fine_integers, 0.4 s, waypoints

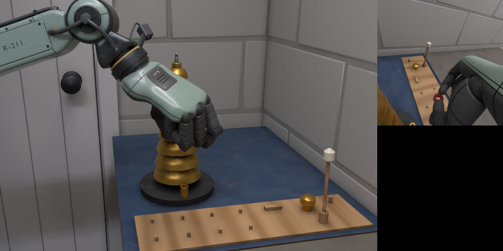R 591 -122 143, 24 20 -95, 65 -76 1, 6, tips 23 37 129, 24 71 131, 8 53 78, -13 51 70. Base. Camera 411 -748 400, 26 91 -32, 96 -27 0
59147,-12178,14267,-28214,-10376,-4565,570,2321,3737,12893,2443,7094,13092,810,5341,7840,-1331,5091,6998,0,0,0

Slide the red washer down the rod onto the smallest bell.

58395,-8372,22588,-28151,-10393,-4488,0,2310,4336,12592,2543,6494,12792,790,5408,7595,-1328,5102,6856,4,0,1
